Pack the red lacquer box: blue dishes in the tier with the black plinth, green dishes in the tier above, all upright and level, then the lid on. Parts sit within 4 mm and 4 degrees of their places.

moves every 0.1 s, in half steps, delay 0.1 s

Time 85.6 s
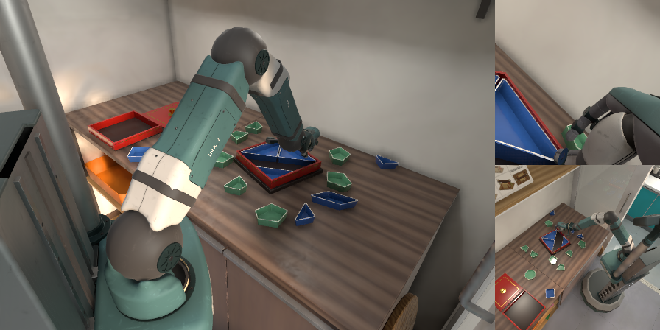C534 R557640479522591536557459571006t521529624i521559626m505541564e496539388

R634506510520530517500
R633504508521528515500
R633504508523528513500
R632504510523526513500
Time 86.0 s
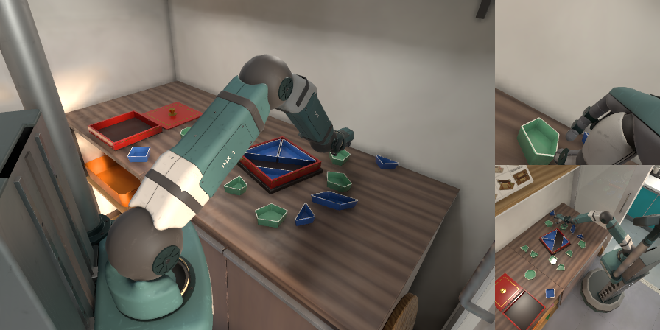C534 R581641481519588543573458554006t521529624i521559626m505541564e507551390

R633506511523526513500
R630506512523524513500
R617512509521520512500
R596518506518516507500
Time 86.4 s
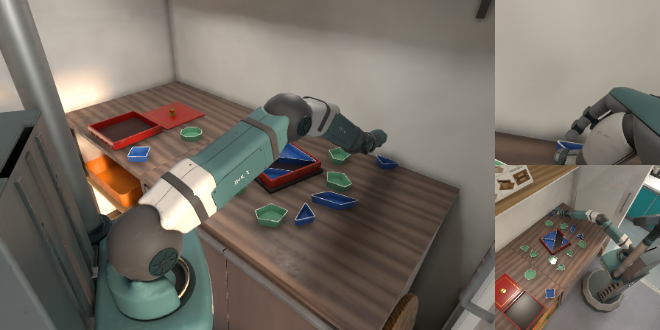C534 R611641485518582554587461531006t521529624i521559626m505541564e518569392

R558528501512510505500
R524534499
R504524498
hold
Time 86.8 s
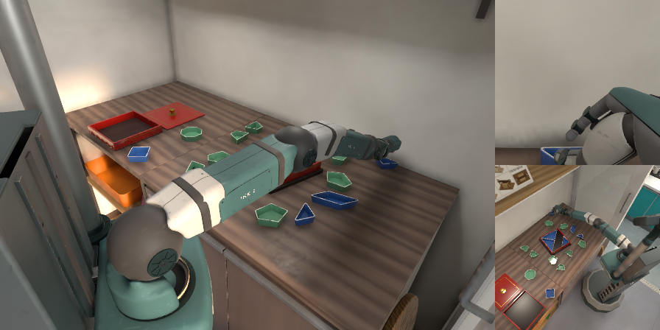C534 R620647486519580558590462523006t521529624i521559626m505541564e524587392

R501502498
hold
Ri500505499
hold
Ri500504500
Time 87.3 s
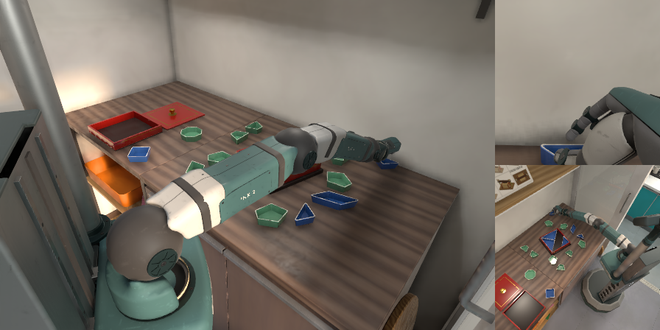C534 R621647486519579558590462523006t521529624i521560625m505541564e524588392

hold
hold
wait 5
R501514498504500495500
R501528498506500492500
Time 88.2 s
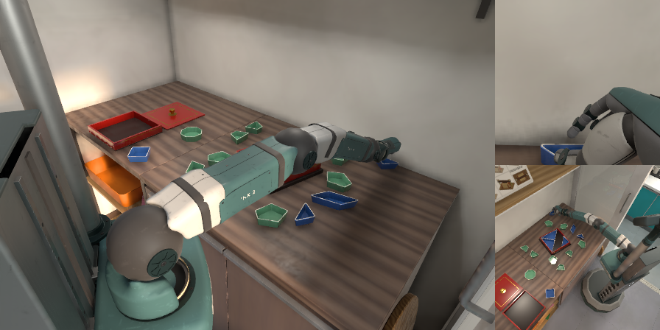C534 R621647486520579558589461523008t521529624i521564625m505541564e524588392

R501536498
R500532500
R500530500
R500526500
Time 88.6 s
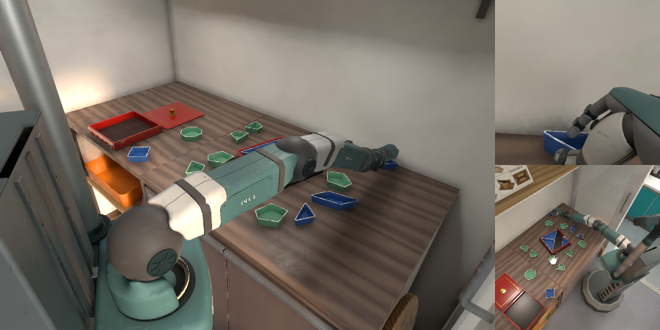C534 R621654486522577560588458522008t521529624i521564625m505541564e524593392

R500516500
hold
Rt499500501
Rt498499501
Rt499497501i501495500
Rt501506500i501493498
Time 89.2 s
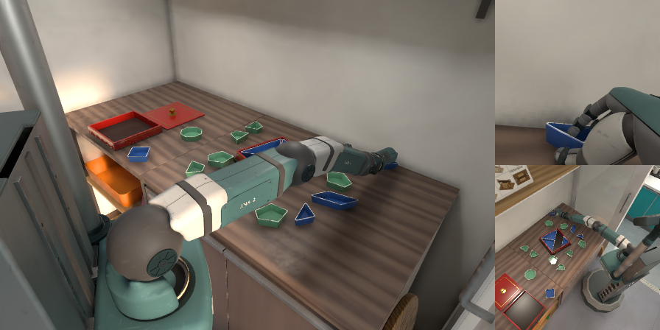C534 R621657486522577560588458522007t521530625i521564625m505541564e524596392

Rt501509499i500492498
Ri499492497
Rt498505499i499494498
Rt497503499i500494498
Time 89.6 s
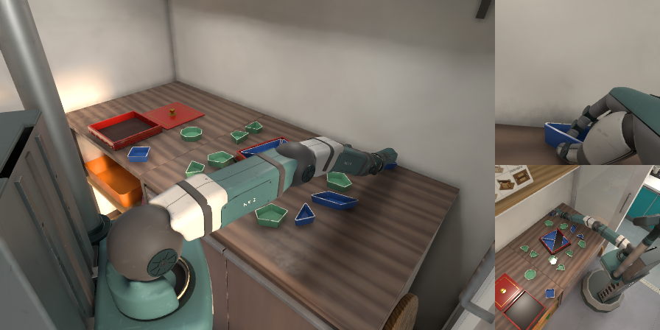C534 R621657486522577560588458522000t522537624i521555623m505541564e524596392

Rt498505499i500495499
Rt500505499
Rt501505499i500495499
Rt502505499i500494498
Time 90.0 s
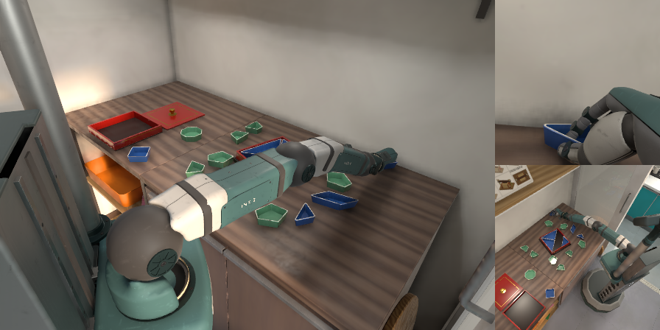C534 R621657486522577560588458522000t521538625i521553624m505541564e524596392

Rt503505499i499492497
Ri498491496
hold
R500496500
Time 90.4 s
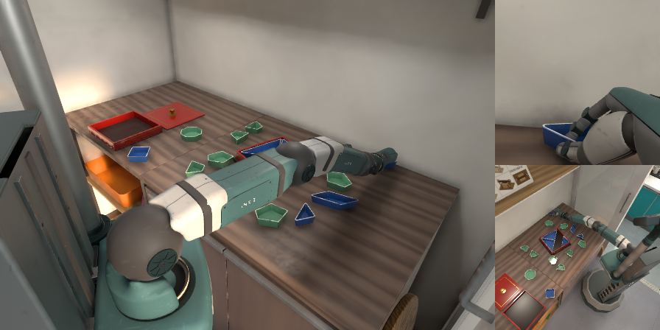C534 R621657486522577560588458522000t522537625i521552623m505541564e524596392

R501478498
R498450499
R493414499
R480394499500498500500
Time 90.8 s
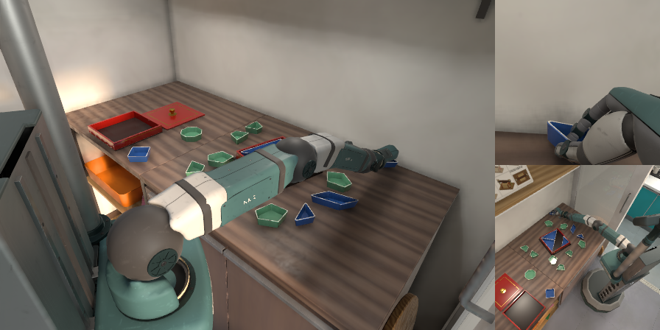C534 R621652486522577560588458522000t523536625i520551623m505541564e524592392

R443412497497494500500
R402446497493490499500
R376476496493486499500
R369492496493486499500
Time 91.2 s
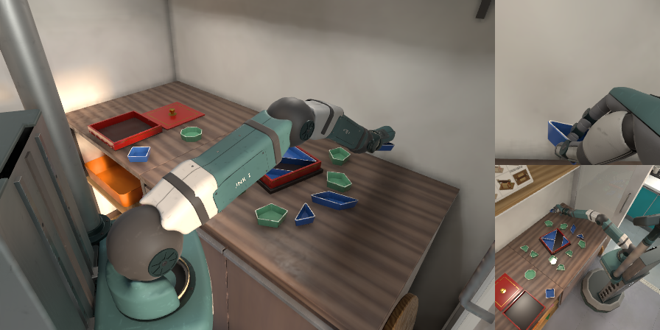C534 R610635485520578560587458526000t524536625i520550623m505541564e518567391

R365500497492484501500
R364500499492482501500
R365500497492482501500
R366500499493482499500
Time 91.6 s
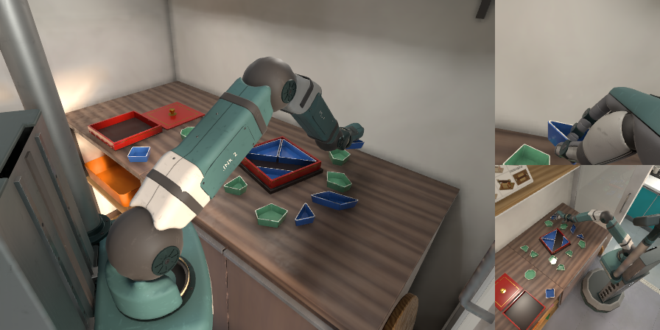C534 R586634484515580558584458535000t524536625i520550623m505541564e507550389

R365500500493480499500
R365500500493480499500
R364500499491478498500
R365500500491478498500
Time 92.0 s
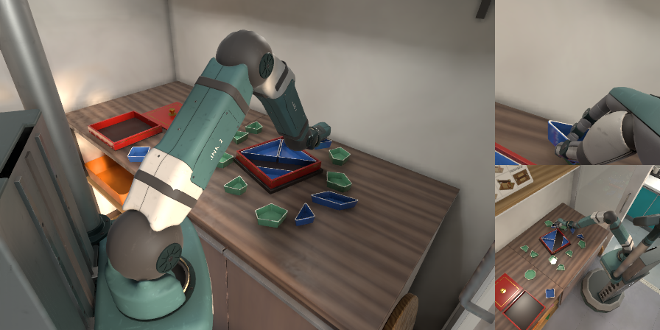C534 R555634482508583555577459549000t524536625i520550623m505541564e496539388

R364500502493478499500
R364500502493476499500
R364500499494476498500
R364500499494474498500
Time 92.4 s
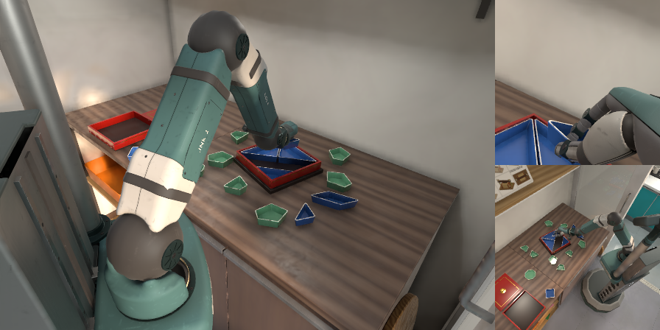C534 R528634481501586552567461563000t524536625i520550623m505541564e485532386

R362500501494474498500
R364500502494472498500
R364500502493472496500
R362500501493472496500
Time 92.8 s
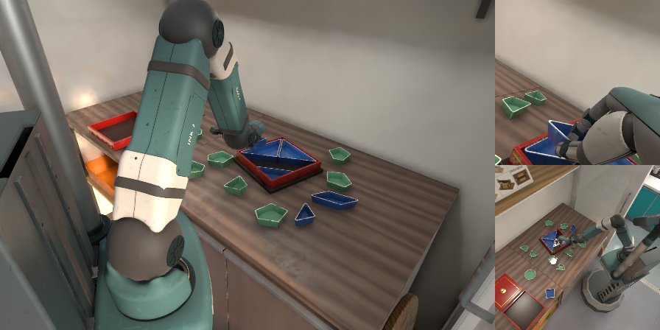C534 R501634480495588548554462576000t524536625i520550623m505541564e475527384

R361500499494470498500
R362500501495470496500
R362500501495470496500
R361498502495470496500
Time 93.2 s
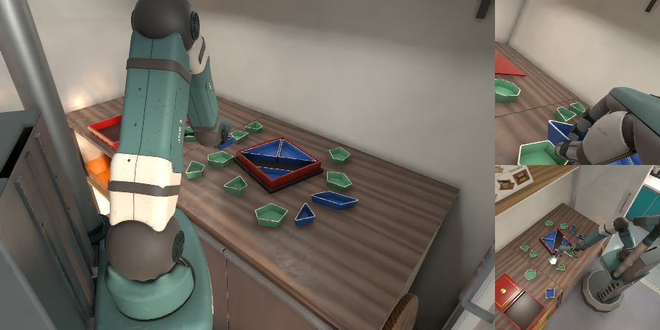C534 R474634480488590542536464586000t524536625i520550623m505541564e466525382

R359498501495470496500
R365504500495470496500
R393530500497476497500
R426554501498484499500
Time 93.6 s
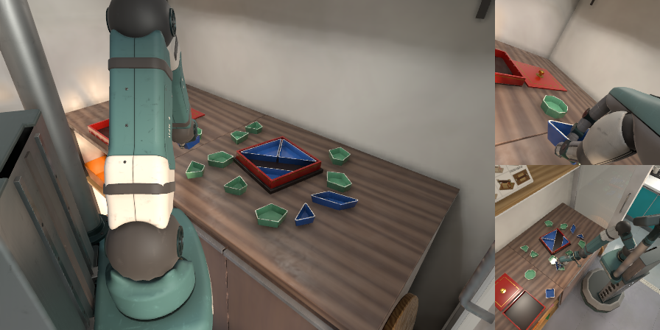C534 R447634479483592536515466593000t524536625i520550623m505541564e457524382

R460558501500492500500
R482544500500496500500
R494524498
hold
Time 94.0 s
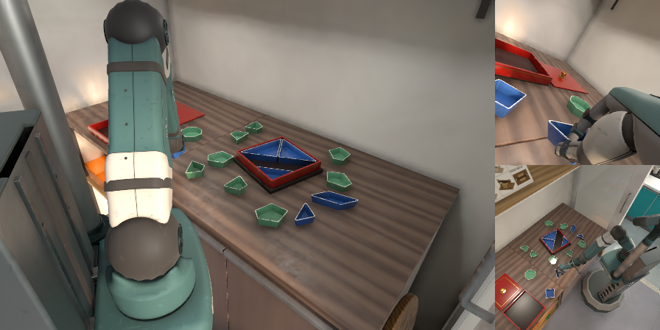C534 R437644479482592534508467594000t524536625i520550623m505541564e453530390

hold
hold
R499506502502494491500
R499512502502486481500
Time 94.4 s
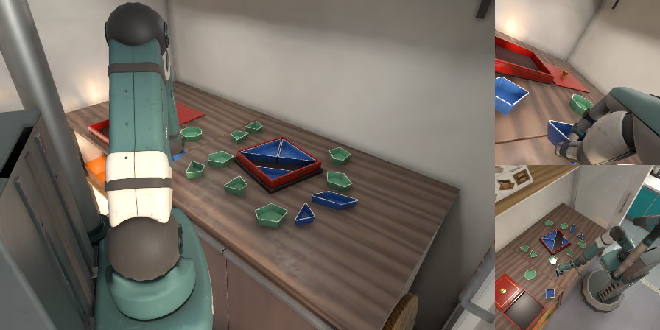C534 R437645479482592534508467594000t524536625i520550623m505541564e453531390

R499518502503482474500
R499518502504480470500
R497522503504480473500
R499526502502484478500
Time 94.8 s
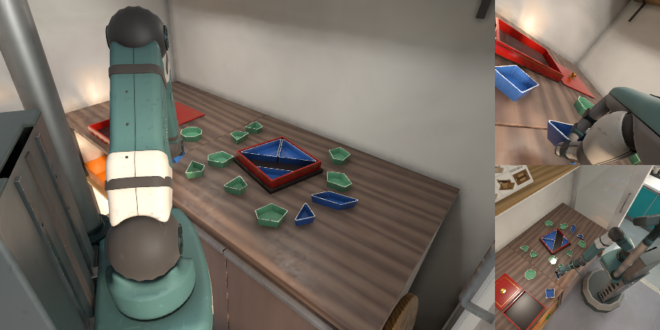C534 R437649479493594535491465593000t524536625i520550623m505541564e452533393

R500524500502492488500
R500520500
R500512500
hold
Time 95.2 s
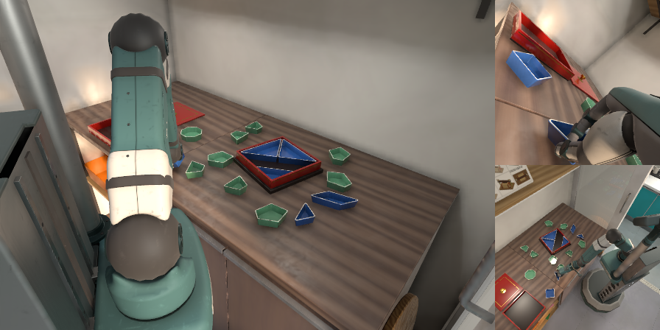C534 R437653480500593536481465592000t524536625i520550623m505541564e451536396

hold
hold
Rt498495499i499509502
Rt498497498i499509503
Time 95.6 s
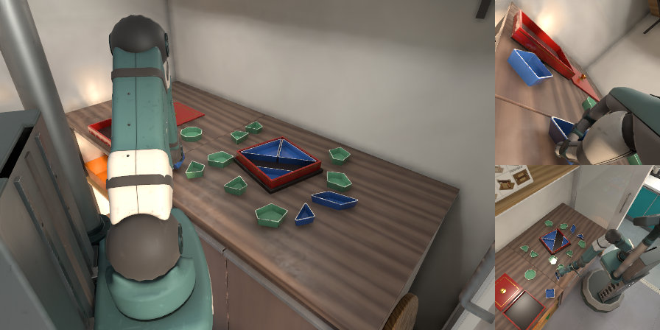C534 R437654480500593536481465592000t524536625i520550623m505541564e451536396

Ri499510503
Rt499492500i500506502
Rt499494501i501501500
Rt498497501i502498500
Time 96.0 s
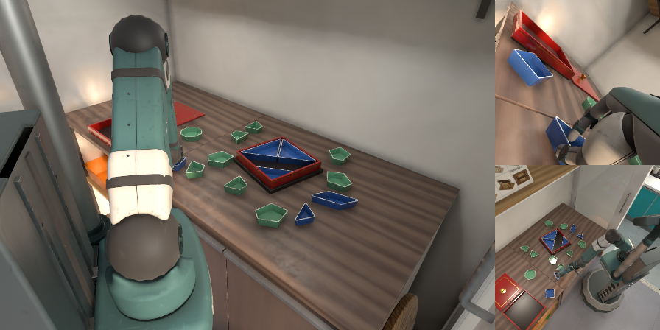C534 R437654480500593536481465592004t523532624i519561626m505541564e451536396

hold
Ri501498500
hold
hold
R500474500498500499500
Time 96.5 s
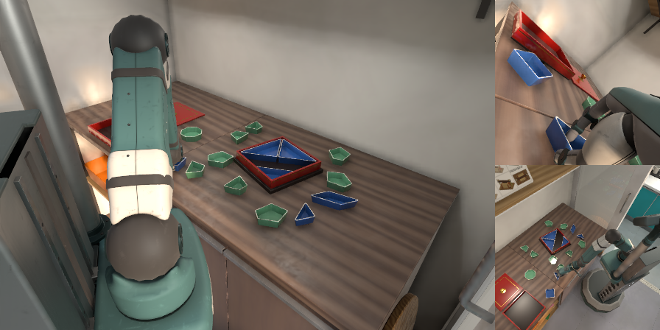C534 R437654480500593536481465592006t521529625i521559626m505541564e451536396

R502448501494500498500
R506442502475500495500
R509452505454502493500
R509464508438502493500
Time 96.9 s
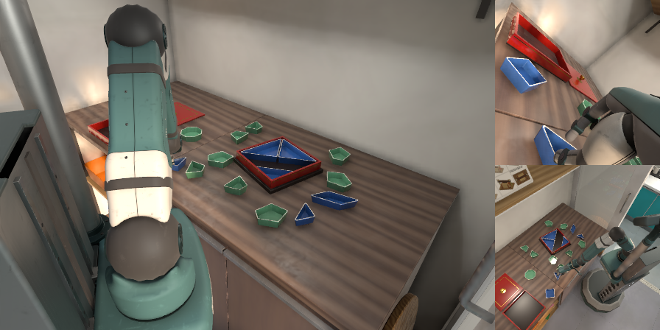C534 R438647480502596529481472594006t521529625i521558626m505541564e452531390

R508472506434502492500
R508480506431502492500
R511484506431502492500
R511486506435502493500
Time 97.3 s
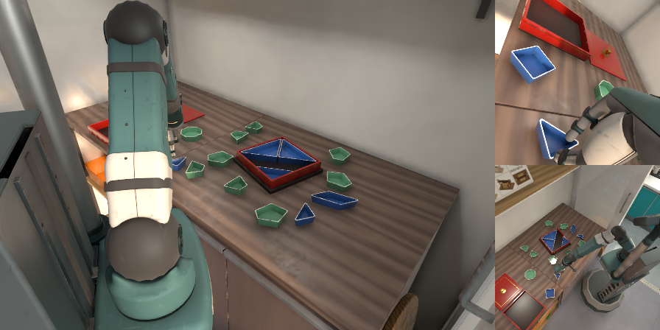C534 R439641480507598484482517597006t521529625i521558626m505541564e453531391

R509490505443502494500
R507494504455502494500
R504496501470500496500
R503496500486500499500
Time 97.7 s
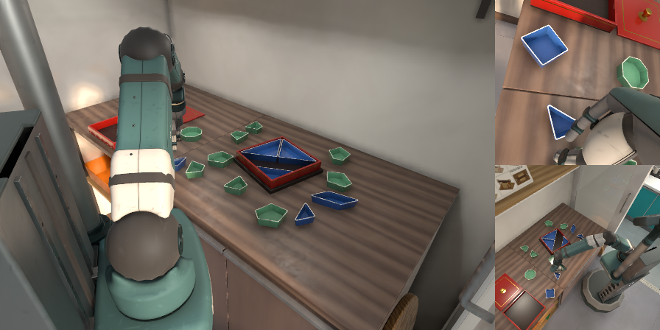C534 R441638479511584447485554582006t521529625i521558626m505541564e452543403

hold
hold
hold
hold
B494500506
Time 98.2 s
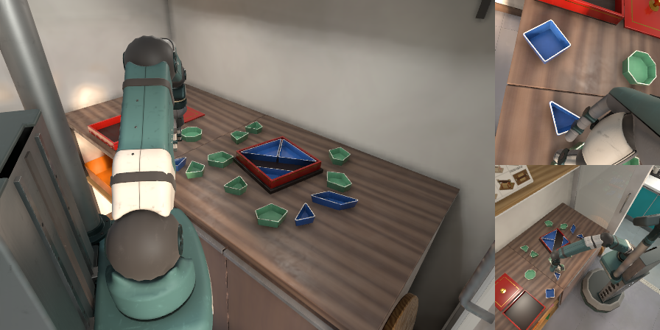C534 R442637479511580441485560579006t521529625i521558626m505541564e452546405

B483500517
B470499531
R493500496t500501500 B458498543
R494500498 B449498551
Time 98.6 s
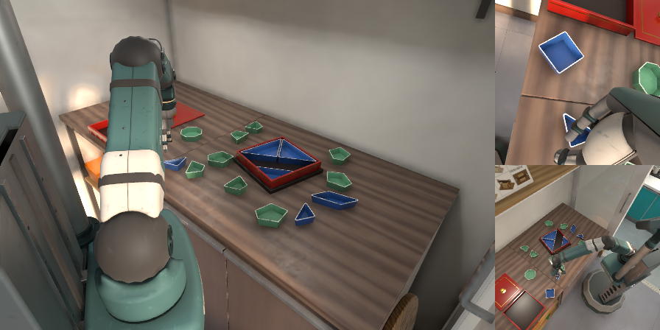C534 R430637477514580442481560578006t521529625i521558626m505541564e443546403

B441497557
B436496564
B433496568
R498498499 B432496566
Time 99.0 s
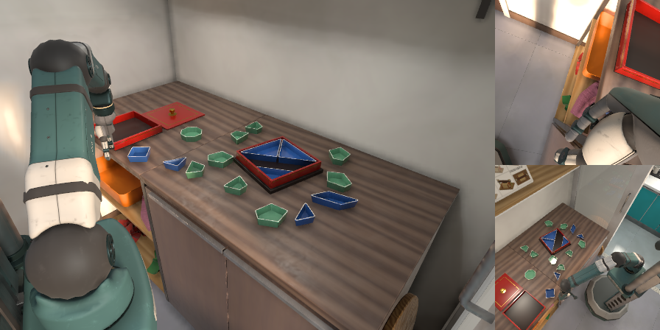C534 R383638463523580445469560574005t521530625i521558626m505541564e409546393

B434496564
B439496560
B447497554
B456498543
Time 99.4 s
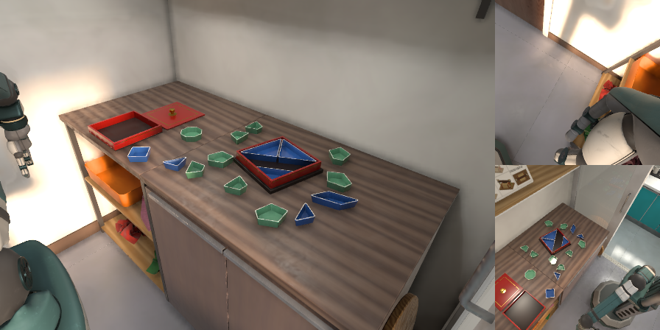C534 R334637438533580451455560567005t521530625i521558626m505541564e373546374

R506500502 B466499532
B478499521
B491499510
R505500504 B505499508
